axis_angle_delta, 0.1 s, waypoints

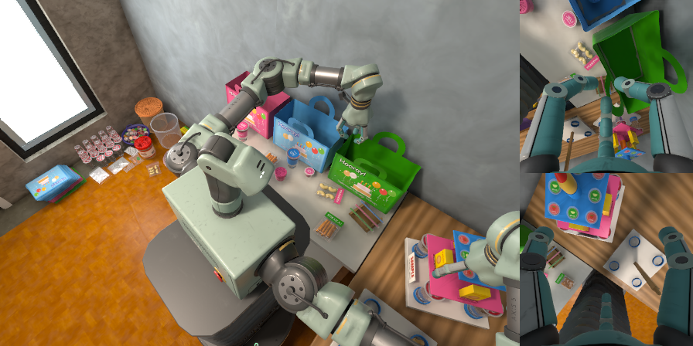R 369 -472 376, 24 -18 -95, -95 -26 -19, 142, tips 0 -82 147, 71 41 147, -71 41 147. L 568 9 303, 10 -7 -99, 97 22 9, 27, tips 0 21 146, 19 -11 145, -19 -11 146. Base. Camera -115 -270 1033, 38 43 -82, 75 -67 0

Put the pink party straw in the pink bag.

right position: 0.0 0.1 0.0; rotation: -0.09 -0.21 -0.97 0.5
left position: -1.9 -10.4 0.1; rotation: -0.12 -0.30 -0.95 7.2; gripper: 1.9; thumb: 0.0 -0.4 -0.1; index: -0.5 0.3 -0.1; middle: 0.6 0.3 -0.1
base: 0.0 -0.1 0.0
